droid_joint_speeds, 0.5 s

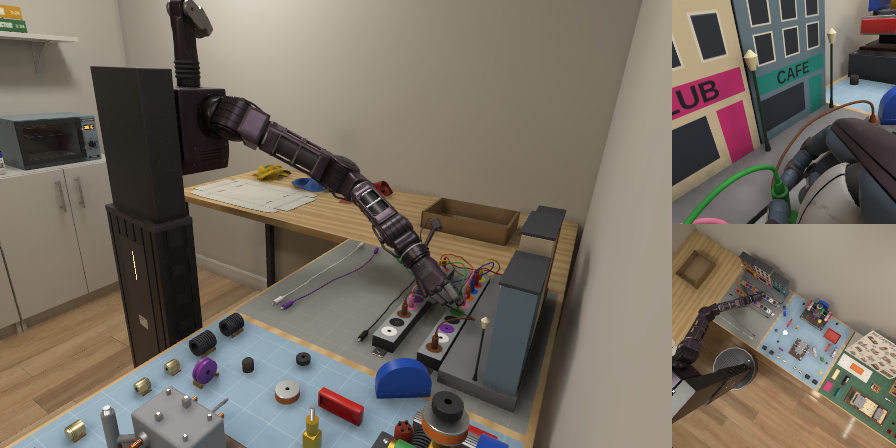R joints 54 42 120 65 -34 -22 20, 134 -795 54, 38 -63 -68, -84 -55 3, 2, tips 15 28 90, 16 48 92, 6 38 52, -9 36 47, -19 35 42. Torso joints 663. Base. Camera -612 -1045 490, 74 58 -35, 63 -78 3

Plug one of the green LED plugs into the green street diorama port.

[-0.06, 0.00, 0.01, 0.00, 0.06, -0.03, -0.01, 1.00, 0.000, -0.002, 0.002, 0.000, 0.004, 0.002, 0.000, 0.000, 0.000, 0.000, 0.000, 0.000, 0.000, 0.000, 0.000, 0.000, 0.000, 0.000, 0.000]
